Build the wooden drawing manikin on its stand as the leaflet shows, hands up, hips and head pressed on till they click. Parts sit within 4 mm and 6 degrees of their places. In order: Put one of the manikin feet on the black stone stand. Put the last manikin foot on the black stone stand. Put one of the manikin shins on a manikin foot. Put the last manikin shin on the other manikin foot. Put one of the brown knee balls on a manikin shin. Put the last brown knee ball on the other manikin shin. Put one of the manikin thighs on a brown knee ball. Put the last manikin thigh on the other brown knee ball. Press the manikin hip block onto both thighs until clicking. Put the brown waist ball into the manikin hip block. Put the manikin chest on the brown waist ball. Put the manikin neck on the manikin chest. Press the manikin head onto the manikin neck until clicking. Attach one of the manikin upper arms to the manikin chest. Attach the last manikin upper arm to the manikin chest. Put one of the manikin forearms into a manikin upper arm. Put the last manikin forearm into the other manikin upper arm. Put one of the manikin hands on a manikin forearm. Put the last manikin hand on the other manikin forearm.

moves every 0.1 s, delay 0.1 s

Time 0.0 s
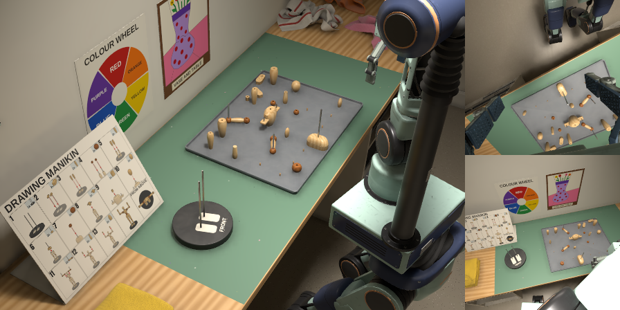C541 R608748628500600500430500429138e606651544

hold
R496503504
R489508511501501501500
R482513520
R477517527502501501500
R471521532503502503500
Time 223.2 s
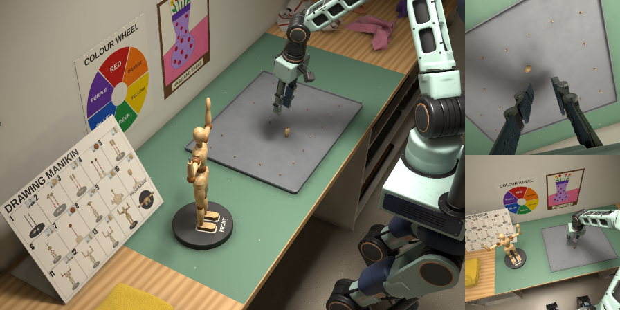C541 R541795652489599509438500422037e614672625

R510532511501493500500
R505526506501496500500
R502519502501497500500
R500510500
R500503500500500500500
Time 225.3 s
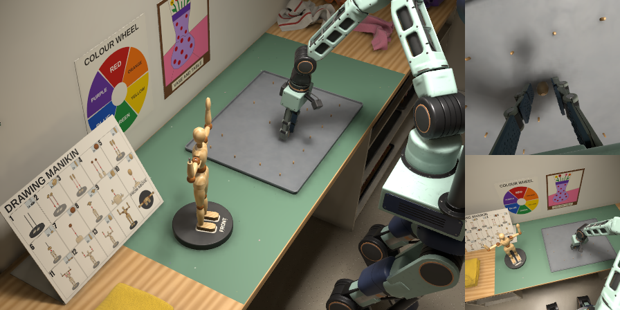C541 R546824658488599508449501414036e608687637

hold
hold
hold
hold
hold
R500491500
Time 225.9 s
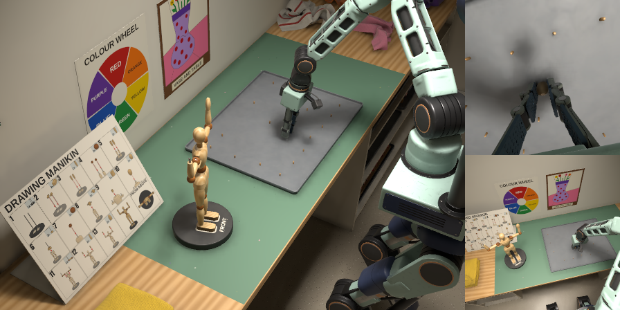C541 R546824659488599508449501414020e608687637

R499480499
R497470491500499500500
R493465481
R488463468500498499500e504477477
R483464457500497499500e499477474
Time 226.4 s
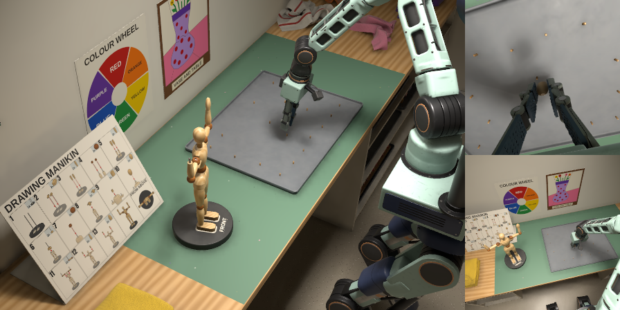C541 R545812654488599508449501414020e611679632

R480466450500497499500e496477471
R479467448500496500500
R479468448500496500500
R480467449499496499500
R479467448499496499500
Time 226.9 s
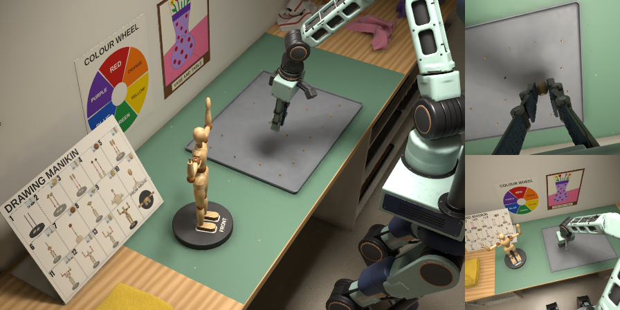C541 R535793628488599509455502411020e610667615

R479467449500495500500e497489477
R479467449500495500500e497491479
R480467449500495500500e495493480
R479467448500496499500
R479467448500496500500
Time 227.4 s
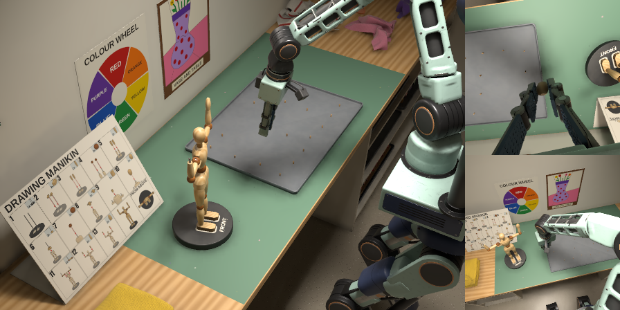C541 R524775599488599508463503407020e608660601

R479467449500495500500
R480467450500495500500
R479467448500495500500e482504491
R478468449500496500500e477506493
R477468450500496500500e473508491
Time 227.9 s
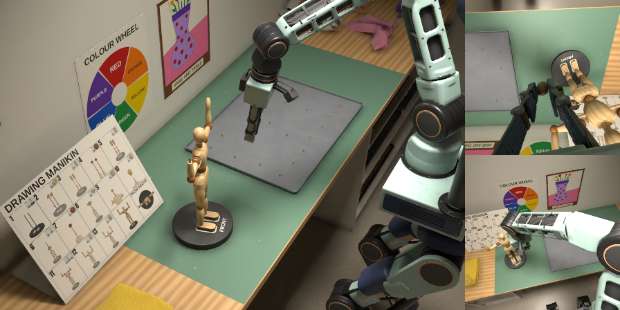C541 R513756570487599508471504404020e601660593

R474469450500496500500
R470471452500496500500
R465474455500496500500
R462479462501497501500
R460484469501498501500
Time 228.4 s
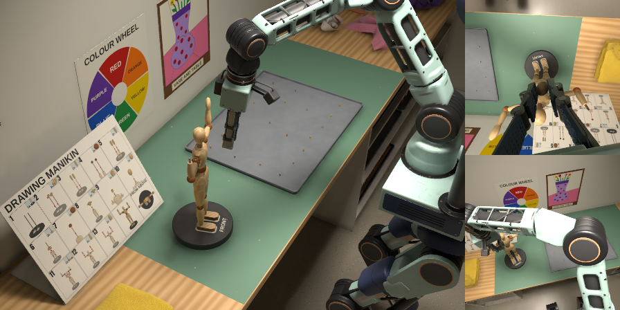C541 R499739543488599508478505403020e582667584

R462489478500498501500
R466495486
R473499493
R480500497501499501500
R489500499
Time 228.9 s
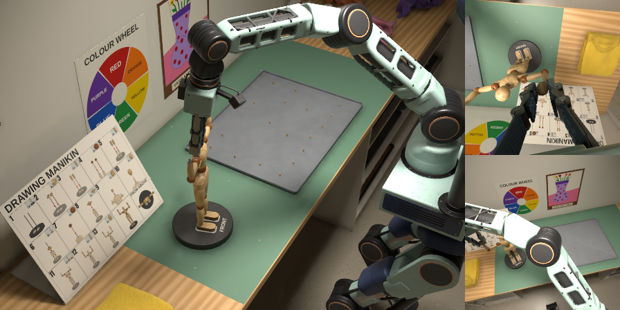C541 R481733531488599508481505402020e564681569

hold
R500500501
hold
R500501500
R500502500
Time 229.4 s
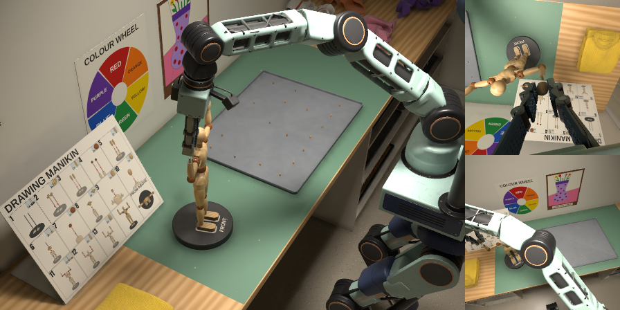C541 R478733531487599508481506402020e562683567

R500504500
R500505500
R500505500
R500505500e499502505
R500505500
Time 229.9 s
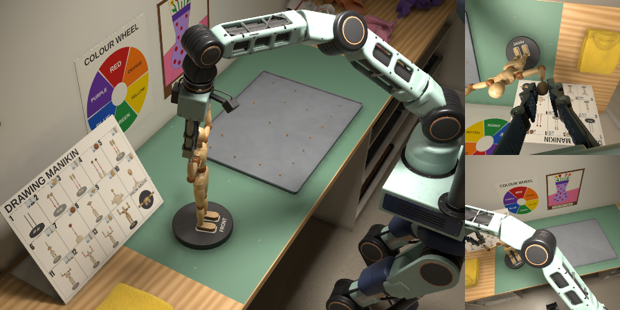C541 R478735531487599508481506402020e563683568

R499505500
R500505500
R500505500
R500505501
R500505501
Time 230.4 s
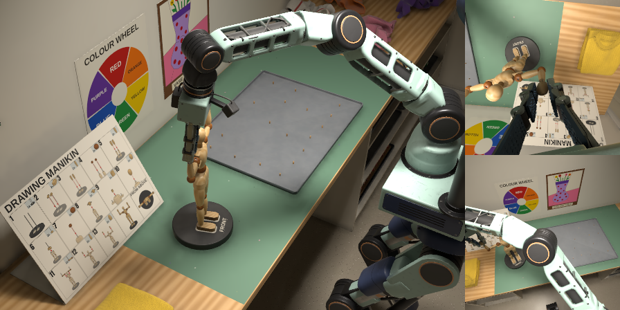C541 R478738531487599508481506402020e562684569

R500505500
hold
hold
hold
R499503501
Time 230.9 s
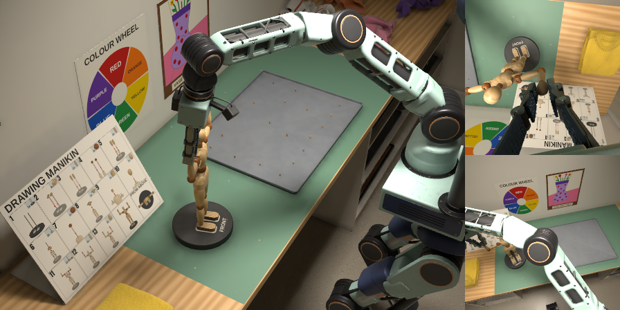C541 R478740531487599508481506402020e562684570

R498505501
R499504501
hold
hold
hold
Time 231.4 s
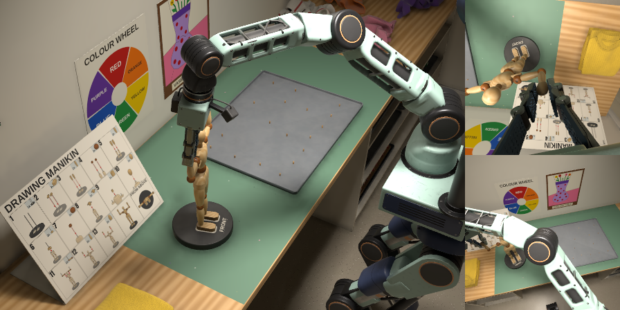C541 R478741531487599508481506402020e562684570

R500500500500500500513
hold
hold
hold
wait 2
R500488500
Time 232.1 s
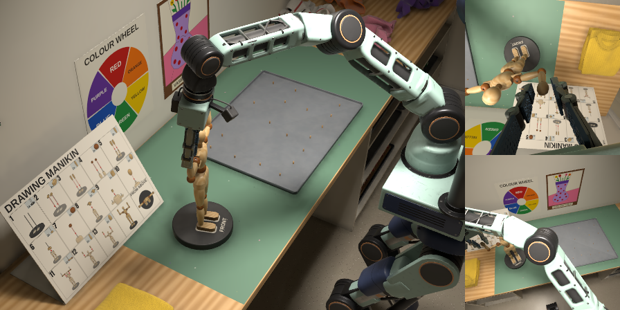C541 R478741531487599508481506402034e562684571

R500476501
R503472508
R507475518499500499516
R512478532498500499500
R514482541497500499500
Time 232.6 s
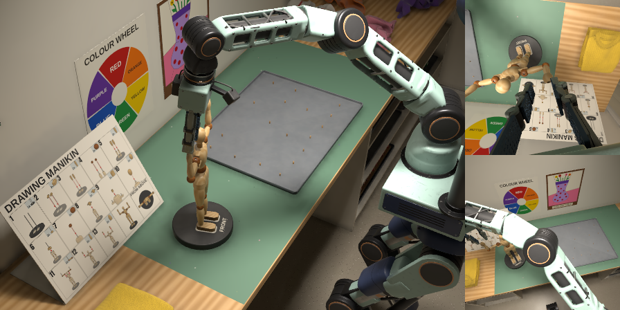C541 R479731535487599508481505402036e564682570

R514486540497499499500e517487531
R513489533497499498500
R510492526
R507494518499500499500
R503497509
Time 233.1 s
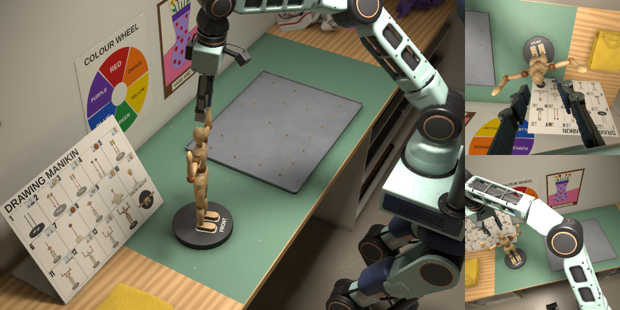C541 R486723555489599503482501402050e573675585

hold
R500501500
hold
hold
hold
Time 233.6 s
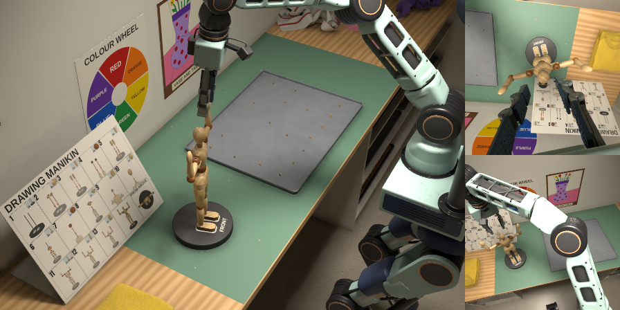C541 R487722557490599502483500402050e574674586

hold
hold
hold
hold
hold
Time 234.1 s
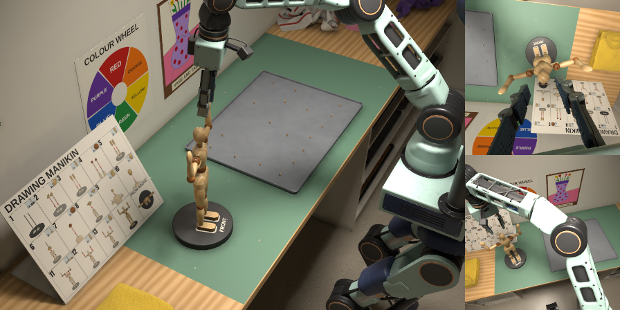C541 R487722557490599502482500402050e574674586

hold
hold
hold
hold
hold
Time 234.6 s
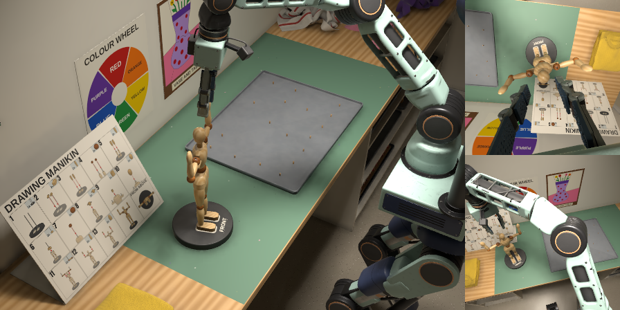C541 R487722557490599502482500402050e574674586

done
